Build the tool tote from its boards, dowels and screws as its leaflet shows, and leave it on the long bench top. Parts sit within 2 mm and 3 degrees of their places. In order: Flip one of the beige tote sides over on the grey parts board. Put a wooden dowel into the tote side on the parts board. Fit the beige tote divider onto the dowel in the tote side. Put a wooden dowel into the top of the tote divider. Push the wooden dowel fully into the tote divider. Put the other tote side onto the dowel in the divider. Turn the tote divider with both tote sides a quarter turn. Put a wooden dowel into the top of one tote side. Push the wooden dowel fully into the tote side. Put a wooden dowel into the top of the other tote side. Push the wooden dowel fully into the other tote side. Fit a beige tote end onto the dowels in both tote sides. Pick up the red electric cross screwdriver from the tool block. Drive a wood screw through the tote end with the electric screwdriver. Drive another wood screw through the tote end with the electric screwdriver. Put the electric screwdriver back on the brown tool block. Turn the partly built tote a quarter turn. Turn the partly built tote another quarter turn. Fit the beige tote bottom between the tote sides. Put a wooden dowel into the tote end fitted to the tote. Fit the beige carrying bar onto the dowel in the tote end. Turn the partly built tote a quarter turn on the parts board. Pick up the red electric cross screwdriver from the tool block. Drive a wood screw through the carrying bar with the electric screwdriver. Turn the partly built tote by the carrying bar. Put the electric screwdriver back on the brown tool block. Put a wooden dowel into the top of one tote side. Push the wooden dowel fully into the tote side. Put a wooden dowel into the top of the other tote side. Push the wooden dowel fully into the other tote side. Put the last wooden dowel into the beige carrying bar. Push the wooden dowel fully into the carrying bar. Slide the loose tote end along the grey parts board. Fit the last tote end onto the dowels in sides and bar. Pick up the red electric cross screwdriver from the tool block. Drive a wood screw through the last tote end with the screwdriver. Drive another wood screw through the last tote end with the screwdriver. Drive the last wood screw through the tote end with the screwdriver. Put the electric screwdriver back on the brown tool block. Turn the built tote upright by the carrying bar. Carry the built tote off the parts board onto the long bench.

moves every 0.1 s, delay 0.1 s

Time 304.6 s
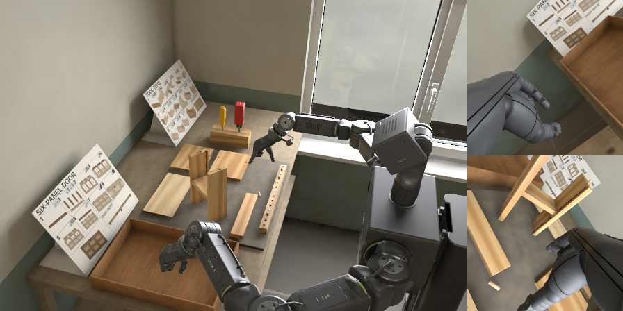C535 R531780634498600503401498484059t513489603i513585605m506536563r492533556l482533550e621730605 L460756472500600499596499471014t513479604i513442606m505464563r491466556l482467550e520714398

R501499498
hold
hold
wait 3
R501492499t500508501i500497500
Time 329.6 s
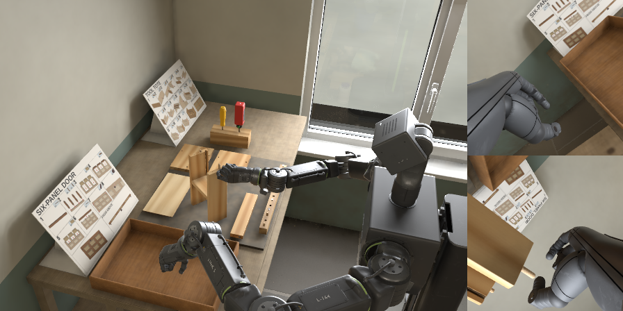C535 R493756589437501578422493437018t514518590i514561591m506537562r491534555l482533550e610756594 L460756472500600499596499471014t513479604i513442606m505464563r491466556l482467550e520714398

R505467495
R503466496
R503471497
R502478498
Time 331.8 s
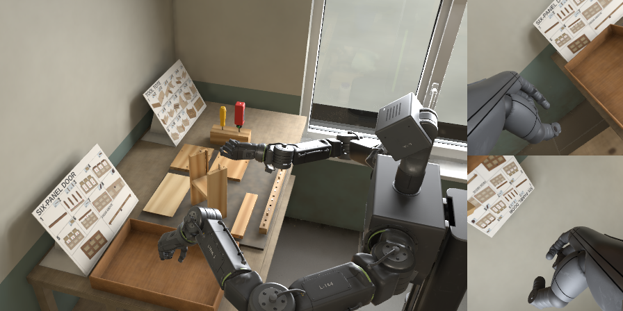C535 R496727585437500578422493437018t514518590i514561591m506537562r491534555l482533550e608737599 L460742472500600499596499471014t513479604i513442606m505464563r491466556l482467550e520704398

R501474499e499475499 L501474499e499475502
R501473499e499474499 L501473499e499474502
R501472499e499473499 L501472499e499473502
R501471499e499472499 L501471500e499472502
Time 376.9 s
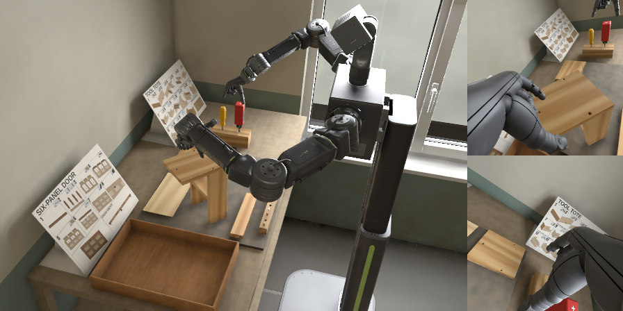C535 R502744694493599492410497544059t513489603i513585605m505537562r492534555l482533550e591681722 L470727574530594517555497417041t513497604i513424605m505464562r492467555l482467550e525699500

R502525499e498527499 L502526500e499527501
R502527500e498528499 L501527500e499528502
R501526500e498527500 L501526500e498528501
R501525500e498526499 L501524500e499527502
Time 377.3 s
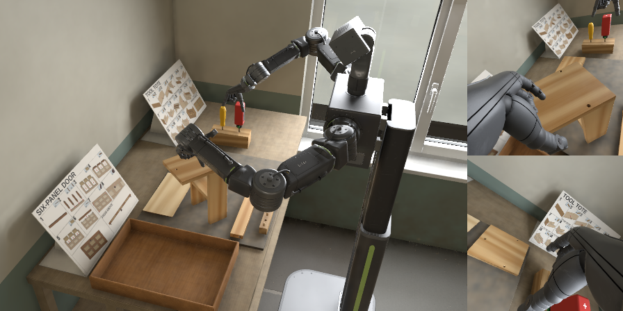C535 R502753694493599493410497544059t513489603i513585605m505537562r492534555l482533550e591690722 L471736574530594517555497417041t513497604i513424605m505464562r492467555l482467550e525708499

R501524500e498526499 L501524500e499526502
R501521500e499525499 L502521500e498525502
R501515500e499520499 L502515499e498520502
hold
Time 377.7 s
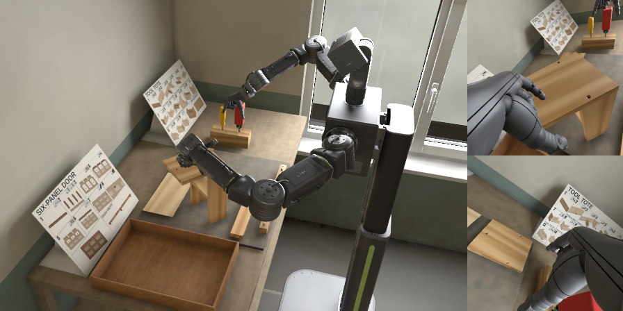C535 R502762694493599492410497544059t513489603i513585605m505537562r492534555l482533550e591699722 L471745574530594517555497417041t513497604i513424605m505464562r492467555l482467550e525717500

hold
L501500500
hold
hold
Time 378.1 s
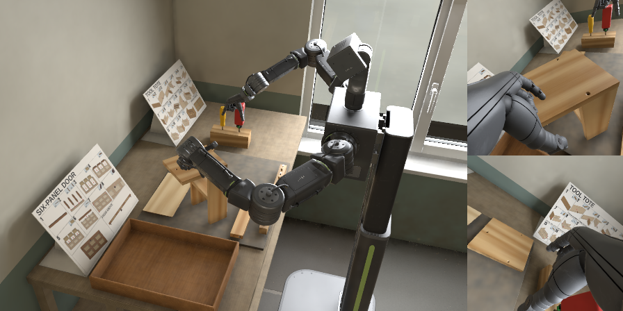C535 R502764694493599492410497544059t513489603i513585605m505537562r492534555l482533550e592701722 L471746574530594517555497417041t513497604i513424605m505464562r492467555l482467550e525720500

hold
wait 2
Ri501504499m500500506r500500502
Ri503504499m499504521r500498513l501498506
Ri504503499m498525537r498513537l500503526
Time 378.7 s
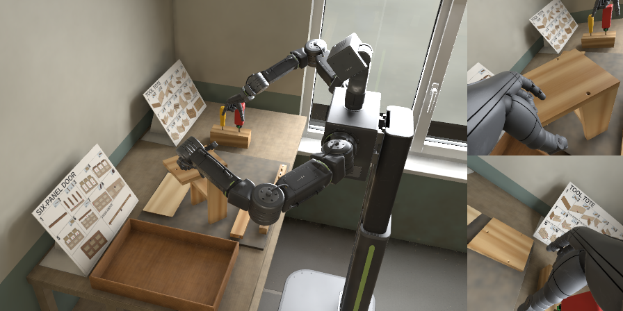C535 R502764694493599492410497544060t513489603i513586605m505537564r492534556l482533550e592701722 L471747574530594517555497417041t513497604i513424605m505464562r492467555l482467550e525720500

Ri504501500m497544535r497543544l497525539
Rm498542521r498555530l493549530
Rm501530505r500539509l494547511
Rm501515500r501520499l498528497
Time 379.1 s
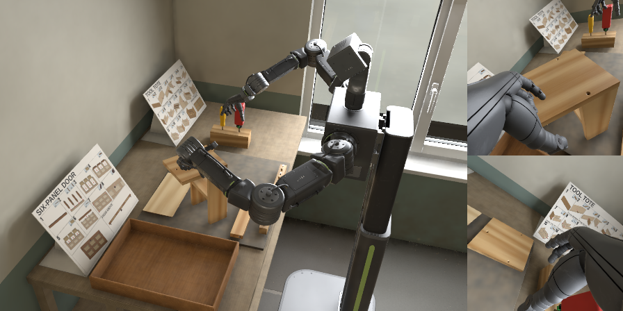C535 R502764694493599492410497544080t513489603i518589604m502575606r489569604l479556591e592701722 L471747574530594517555497417041t513497604i513424605m505464562r492467555l482467550e525720500

Rm501507499r500508499l500512495
Rl500506496
R502499501t500509502i500496501m500496500r500497499l500496502
R503498507500499500500t500510501i500491501m500490500r500490499
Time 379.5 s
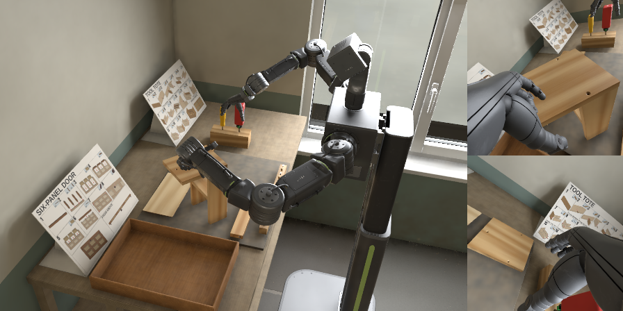C535 R502764694493599492410497544081t513489603i518589604m503590605r489590603l477584588e592701722 L471747574530594517555497417041t513497604i513424605m505464562r492467555l482467550e525720500

R505497515501497499500i500489501m500488500r500489500l500495502
R507495528502495498500t500505500i500495500m500496500r500495500
R510493539503493498500t500502500r500497500
R511491548503492498500t500503500m500500499r500498500
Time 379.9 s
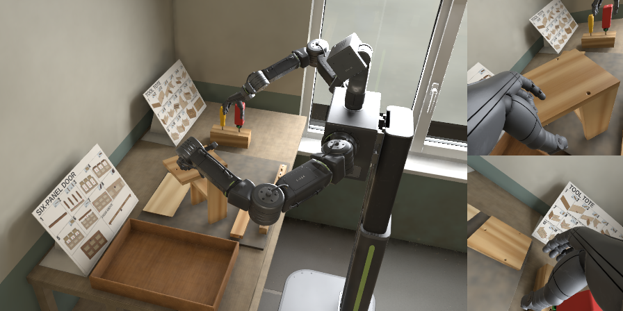C535 R503763698494600493409498542067t513499604i518578606m503579605r489579602l477578590e595702723 L470747574530594517555497417041t513497604i513424605m505464562r492467555l482467550e525720500

R513490553503491498500i500498500m500497500
R513490554504491498500i500499500m500499500e521501504
R512492552504491498500t499500500i500499500m500498500l500499501
R510497545504492498500i500499500
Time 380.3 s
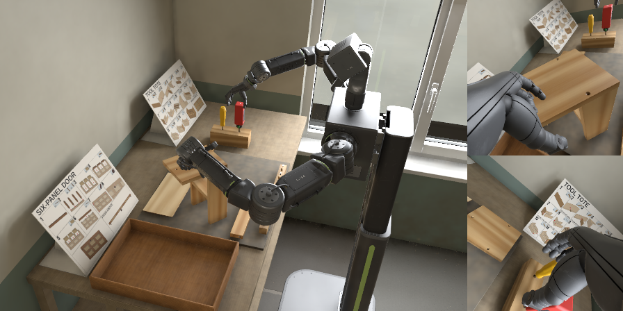C535 R507761713497600496406499533063t513502604i518578606m503578605r490577602l477578590e604704725 L471747574530594517555497417041t513497604i513424605m505464562r492467555l482467550e525720500

R509504535503494498500
R506512522l500501500
R504516512501498499500
R502516504
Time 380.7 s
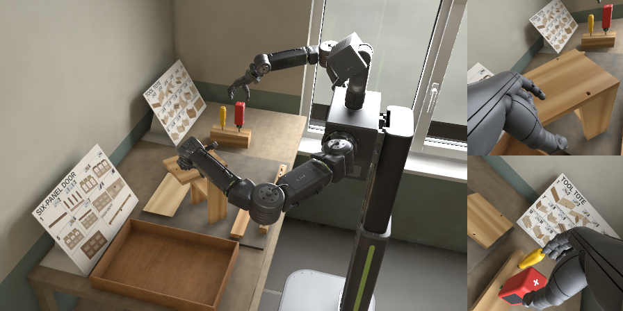C535 R510761729500600499403500524063t512502604i518577605m503577605r490577602l477578591e608705725 L471747574530594517555497417041t513497604i513424605m505464562r492467555l482467550e525720500

R501512500e496507500
R501506499e497505500
Re498504500
hold
